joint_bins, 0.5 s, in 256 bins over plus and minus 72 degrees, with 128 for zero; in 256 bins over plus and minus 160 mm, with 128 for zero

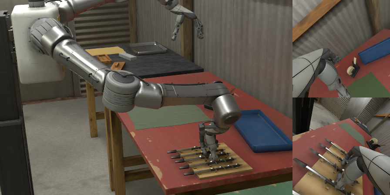R joints 35 63 -37 72 109 -80 -90, 577 -483 16, 0 -1 -100, -3 100 -1, 17, tips 16 28 122, 18 74 123, 7 47 80, -11 43 72. L joints 97 38 -69 84 -112 83 -113, 674 -12 360, 0 0 -100, -100 0 0, 104, tips 9 10 133, 25 -112 135, 7 -113 135, -11 -113 131. Torso joints 751. Base. Camera 49 -1749 680, 23 92 -31, 97 -25 -4

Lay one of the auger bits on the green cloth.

128 128 128 128 128 128 128 9 129 134 128 130 122 128 128 128 128 128 128 128 128 128 128 128 128 128 128 255 128 128 128 128 128 128 128 128 128 128 128 128 128 128 128 128
